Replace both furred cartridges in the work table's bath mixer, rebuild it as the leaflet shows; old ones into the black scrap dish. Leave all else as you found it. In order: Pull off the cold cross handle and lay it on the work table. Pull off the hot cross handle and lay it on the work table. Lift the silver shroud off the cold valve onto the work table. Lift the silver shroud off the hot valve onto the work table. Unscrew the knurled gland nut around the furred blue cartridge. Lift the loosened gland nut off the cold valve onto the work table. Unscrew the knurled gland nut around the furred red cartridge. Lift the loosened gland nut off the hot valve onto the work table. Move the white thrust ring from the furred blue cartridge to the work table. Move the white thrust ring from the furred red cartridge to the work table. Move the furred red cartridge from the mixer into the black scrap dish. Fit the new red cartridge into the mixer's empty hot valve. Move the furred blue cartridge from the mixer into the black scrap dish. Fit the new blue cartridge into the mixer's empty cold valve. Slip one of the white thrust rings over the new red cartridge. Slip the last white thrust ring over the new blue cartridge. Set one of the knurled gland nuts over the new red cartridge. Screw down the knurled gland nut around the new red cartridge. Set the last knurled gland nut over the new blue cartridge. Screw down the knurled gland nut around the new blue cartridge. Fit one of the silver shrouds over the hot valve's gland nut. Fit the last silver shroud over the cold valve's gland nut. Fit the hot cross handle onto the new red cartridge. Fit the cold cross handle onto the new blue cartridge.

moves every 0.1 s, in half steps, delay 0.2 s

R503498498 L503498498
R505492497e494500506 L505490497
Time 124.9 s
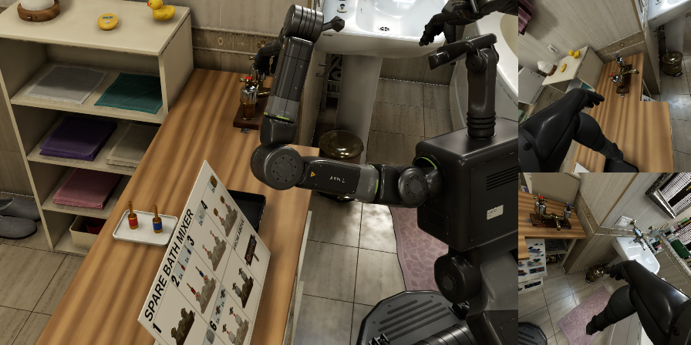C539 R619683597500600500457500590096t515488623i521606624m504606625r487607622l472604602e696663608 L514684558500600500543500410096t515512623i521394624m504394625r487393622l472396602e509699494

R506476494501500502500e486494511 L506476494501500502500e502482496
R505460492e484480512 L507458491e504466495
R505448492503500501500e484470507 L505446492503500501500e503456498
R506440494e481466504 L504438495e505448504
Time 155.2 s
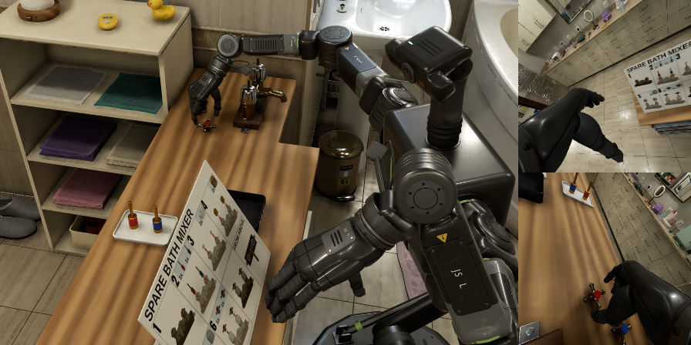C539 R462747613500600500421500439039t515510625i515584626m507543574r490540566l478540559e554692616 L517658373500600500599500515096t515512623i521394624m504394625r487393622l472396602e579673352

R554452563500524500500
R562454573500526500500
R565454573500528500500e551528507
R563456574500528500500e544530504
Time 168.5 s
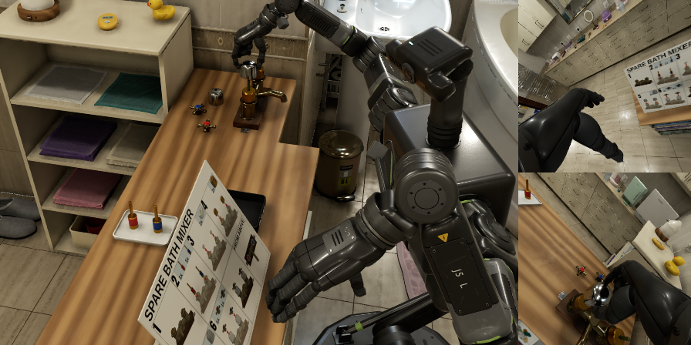C539 R493709625500600500400500495028t515516624i515575625m507544564r491541557l479541552e582701621 L517658373500600500599500515096t515512623i521394624m504394625r487393622l472396602e578673352

R485564432500506500500r500502499
R485582432500506500500
R486588434500506500500e516508495
R488588437500506500500e510506497
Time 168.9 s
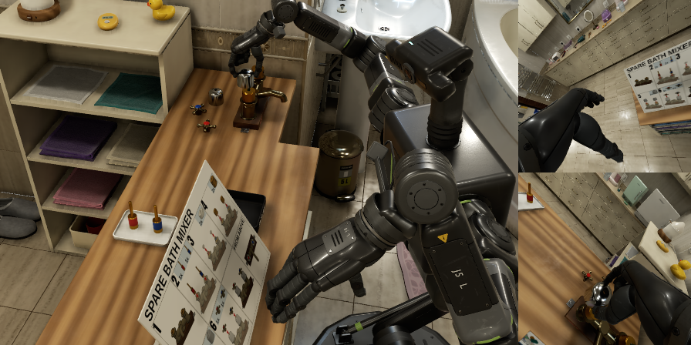C539 R490715614500600500400500498029t515516624i515575625m507545563r490542556l478542551e584701621 L517658373500600500599500515096t515512623i521394624m504394625r487393622l472396602e578673352

R488586440498504501500e503500498
R489580451498504501500e500494500
R494570466e498494501
R497560483e499498503
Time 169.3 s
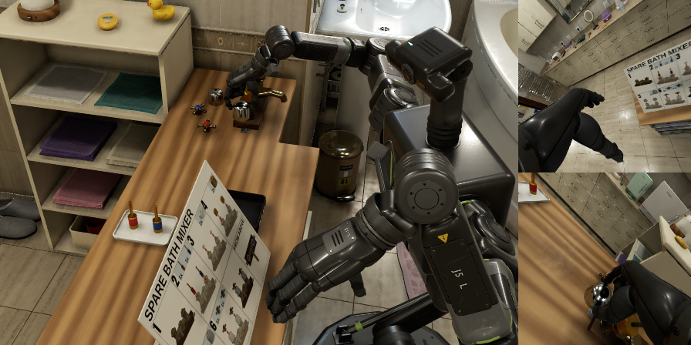C539 R487734600500600500400500502029t515516624i515575625m507545563r490543556l478542551e586702621 L517658373500600500599500515096t515512623i521394624m504394625r487393622l472396602e578673352

R499556494e501500502
R501544497
R502530499
R500516500
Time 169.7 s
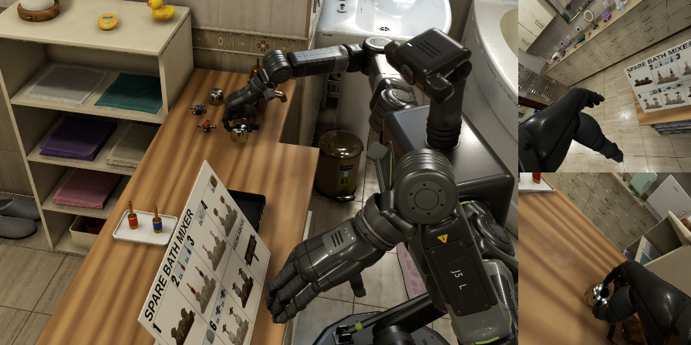C539 R486748596500600500400500503029t515516624i515575625m507545563r490543556l478542551e585701621 L517658373500600500599500515096t515512623i521394624m504394625r487393622l472396602e578673352

hold
hold
hold
Rt501512498i501487498
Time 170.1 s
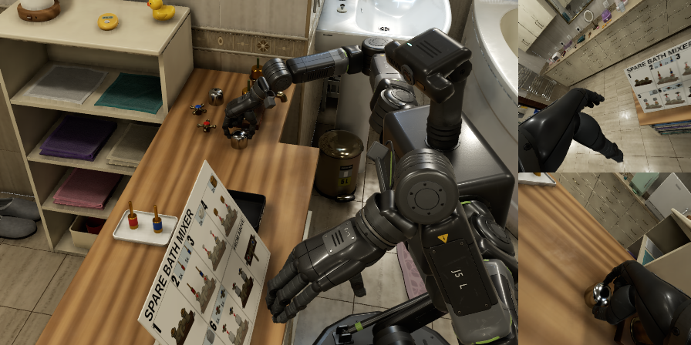C539 R487753596500600500400500503030t515515624i515575626m507545563r490543556l478542551e585701621 L517658373500600500599500515096t515512623i521394624m504394625r487393622l472396602e578673352

Rt500504500i500496500
Rt500499500i500501500
Rt500499500i500501500
Rt500498500i500502500
Rt500498500i500502500
Rt500495500i500506500m500499502r500499501l500499501
Rt500495500i500508500m500499505r500499502
Ri500506500m500498507r500498506l501498505
Rm500499507r500499504l501499504
Rm500500506r500499507l501498504
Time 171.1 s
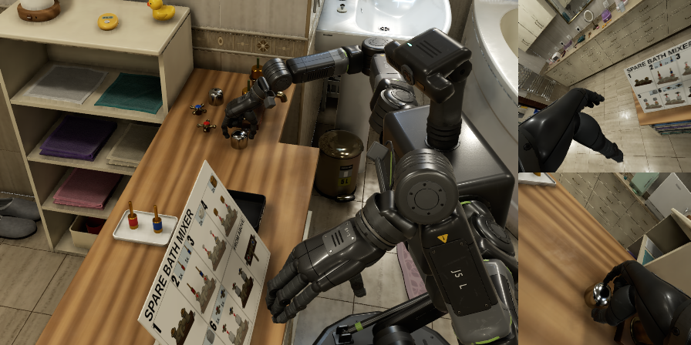C539 R487753596500600500400500503039t515510624i515582626m507544565r490542557l478541552e586701621 L517658373500600500599500515096t515512623i521394624m504394625r487393622l472396602e578673352

Rr500499505l501499503
R500496500r500499503
R500486500m500500501r500500502
R500470500l500500501
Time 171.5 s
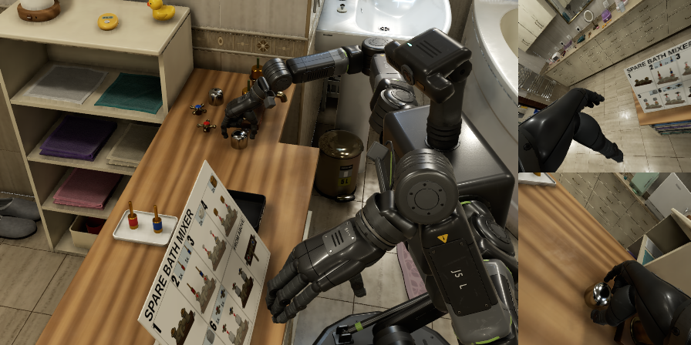C539 R487753596500600500400500503041t515508624i515585626m507543573r490541564l479538557e586701621 L517658373500600500599500515096t515512623i521394624m504394625r487393622l472396602e578673352

R500448500
R501430506
R507430528l500501501e507508500
R512440556e514514496
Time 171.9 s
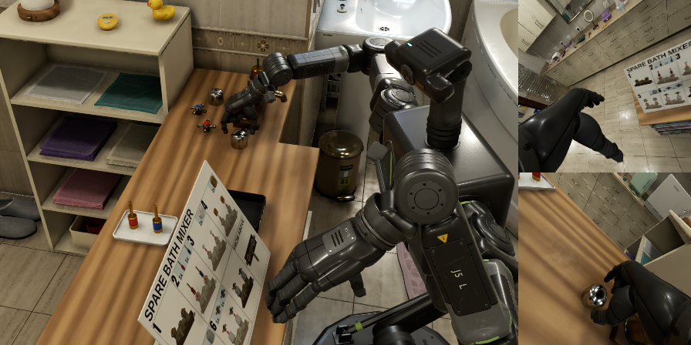C539 R487747596500600500400500503041t515508624i515585626m507543574r490540566l479538559e586700621 L517658373500600500599500515096t515512623i521394624m504394625r487393622l472396602e578673352

R517446580e517516497
R521448594
R523456601
R520460600
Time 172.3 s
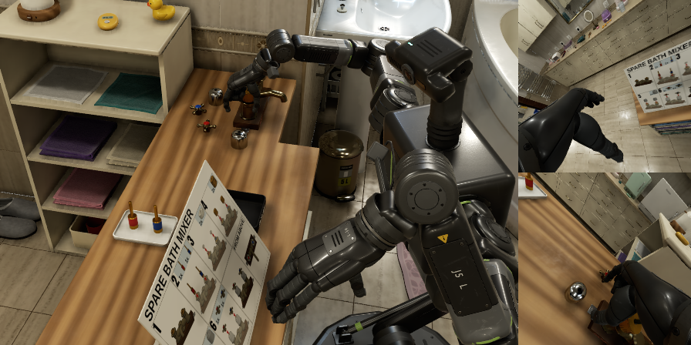C539 R489734607500600500400500503041t515508624i515585626m507543574r490541566l479539560e588703620 L517658373500600500599500515096t515512623i521394624m504394625r487393622l472396602e578673352

R522470603
R522480603e496502500
R524488607e491502501
R521492606e482500501
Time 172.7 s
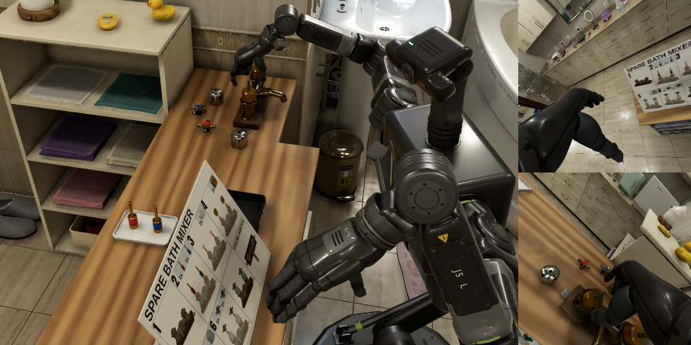C539 R493726628500600499400500503041t515508624i515585626m507543574r490541566l479539560e590703620 L517658373500600500599500515096t515512623i521394624m504394625r487393622l472396602e578673352

R520494600
R519500587
R512516560
R508534533
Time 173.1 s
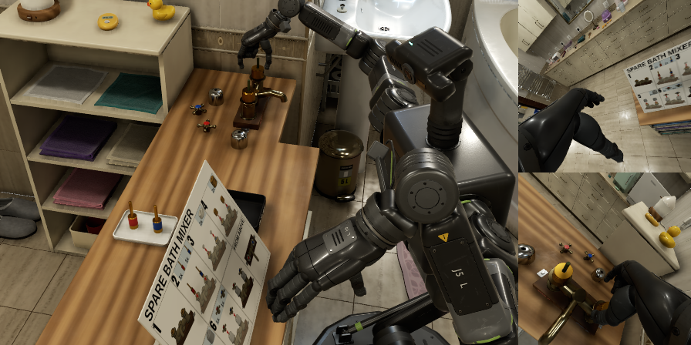C539 R498724651500600499400500503041t515508624i515585626m507543574r490541566l479539560e587703620 L517658373500600500599500515096t515512623i521394624m504394625r487393622l472396602e578673352

R503536512
R502530503
R499516498
hold
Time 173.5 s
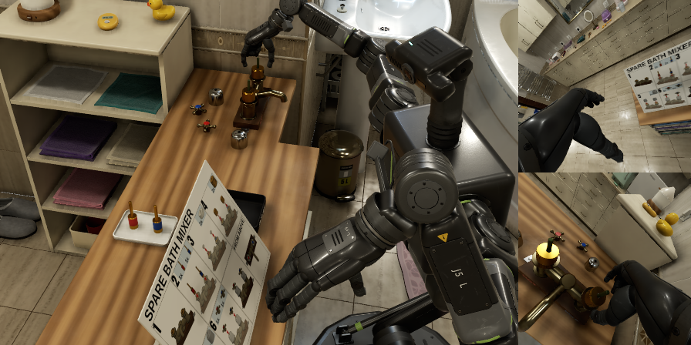C539 R500730660500600500400500503041t515508624i515585626m507543574r490541566l479539560e585702621 L517658373500600500599500515096t515512623i521394624m504394625r487393622l472396602e578673352

hold
hold
hold
R485500474
R468502454
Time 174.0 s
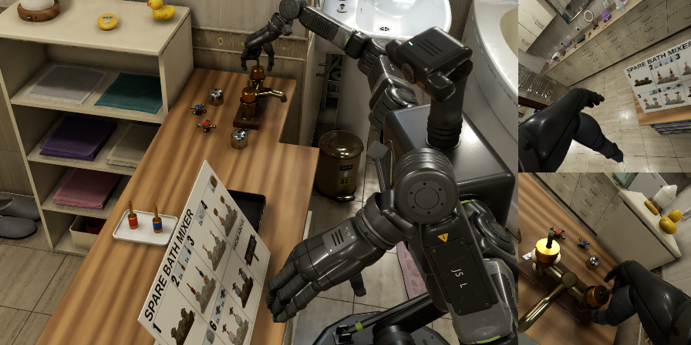C539 R500732660500600500400500503041t515508624i515585626m507543574r490541566l479539560e586702620 L517658373500600500599500515096t515512623i521394624m504394625r487393622l472396602e578673352

R463504469
R469504500
R486502520
R501500530t498504500
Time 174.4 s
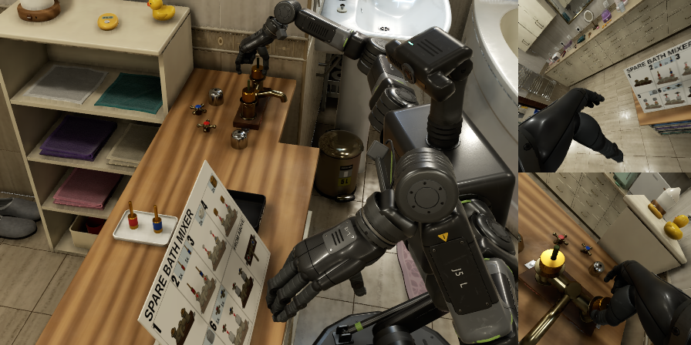C539 R495733655500600500400500503041t515508624i515585626m506543574r490541566l479539560e585702621 L517658373500600500599500515096t515512623i521394624m504394625r487393622l472396602e578673352

R502500534t495507500
R493500535t492508500
R480500528t490512500
R467498519t490516500
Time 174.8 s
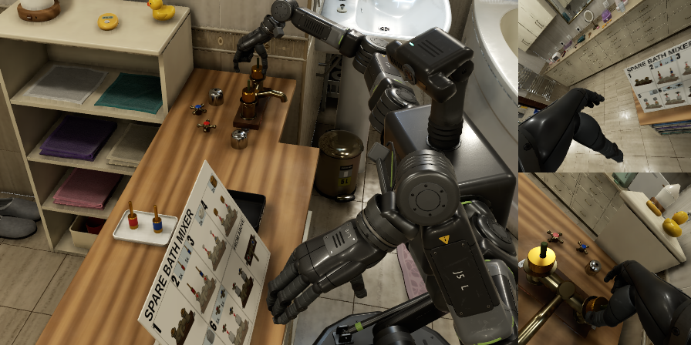C539 R494733659500600499400500504049t523500624i515585626m506543574r490541566l479539560e581700621 L517658373500600500599500515096t515512623i521394624m504394625r487393622l472396602e578673352

R458498504t493518500
R458498488t500517500
R468496473t505513501
R483496464t506507501
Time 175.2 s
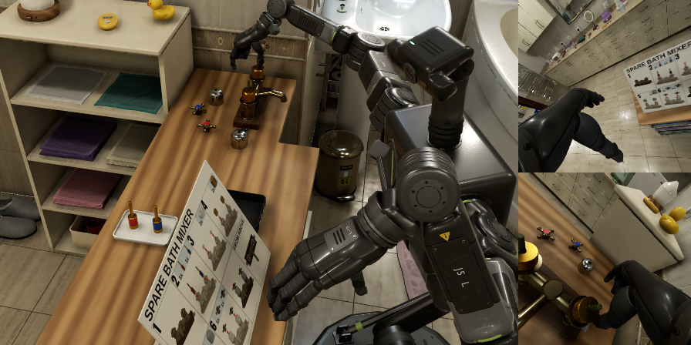C539 R490734664500600500400500503043t507506623i515585626m506543574r490541566l479539560e575698621 L517657374500600500599500515096t515512623i521394624m504394625r487393622l472396602e578673352

R503496466t505496501
R521496473t503491500
R530496484e534518498
R535498493t502488500e532518499
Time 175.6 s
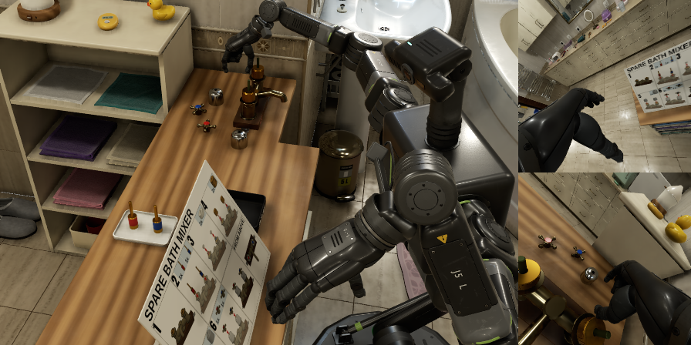C539 R486734658500600500400500503032t513517624i515585626m506543574r490541566l479539560e575698621 L517658373500600500599500515096t515512623i521394624m504394625r487393622l472396602e578673352

R535500507t499486500e522514498
R534500522t496484500
R524502532t492484500
R511502538t488487499
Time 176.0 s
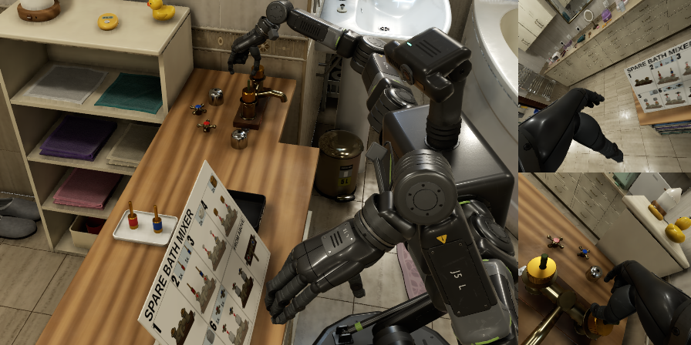C539 R491733655500600500400500503033t522516624i515585626m506543574r490541566l479539560e581701621 L516658373500600500599500515096t515512623i521394624m504394625r487393622l472396602e578673352

R491500536
R476500526t488504500
R465498512t491507500
R462498499t495510500
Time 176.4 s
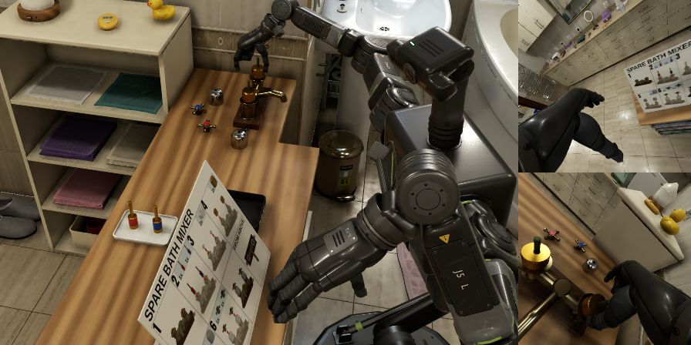C539 R494734662500600500400500504053t517496624i515585626m506543574r490541566l479539560e580700621 L517658373500600500599500515096t515512623i521394624m504394625r487393622l472396602e578673352

R465496484t501511501
R471496471t506510501
R489496462t510509501
R507496461t511505501
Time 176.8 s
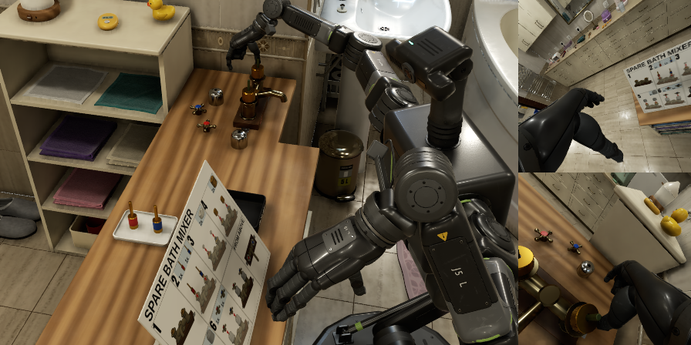C539 R487734663500600500400500503047t503503623i515585626m506543574r490541566l479539560e573697621 L517658374500600500599500515096t515512623i521394624m504394625r487393622l472396602e578673352

R525498471t511500501
R535498484t510494501
R539500500t509490501
R536502514t505487501
